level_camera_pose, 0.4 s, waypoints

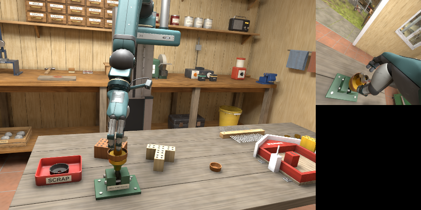R -89 282 595, 0 100 0, -2 0 -100, 58, tips 15 10 124, 21 84 126, 4 82 125. Base. Camera 445, 2 28 96, 100 -7 0
R478570399500600500498500400058t500500500i500500500m500500500 B500500500

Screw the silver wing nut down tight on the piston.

R478570396500600500498500400063t500498500i500502500m500504500
